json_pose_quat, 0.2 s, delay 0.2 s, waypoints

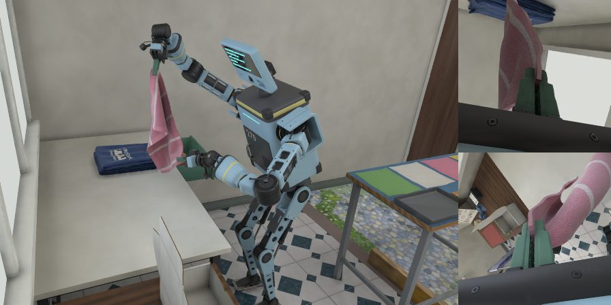R 565 -185 1399, 29 47 -83, -42 -72 -55, 3. L 496 -33 1022, 49 -83 -27, 87 49 9, 3. Base. Camera 1002 1477 1769, -41 -82 -40, -90 43 6
{"right": {"position": [0.565, -0.185, 1.399], "rotation": [0.277, -0.924, 0.250, -0.083], "gripper": 0.003}, "left": {"position": [0.496, -0.033, 1.022], "rotation": [0.538, 0.424, 0.675, -0.274], "gripper": 0.003}, "base": [0.000, 0.000, 0.000]}

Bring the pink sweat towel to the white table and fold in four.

{"right": {"position": [0.556, -0.190, 1.391], "rotation": [0.265, -0.911, 0.302, -0.094], "gripper": 0.001}, "left": {"position": [0.492, -0.007, 1.032], "rotation": [0.513, 0.454, 0.685, -0.249], "gripper": 0.000}}
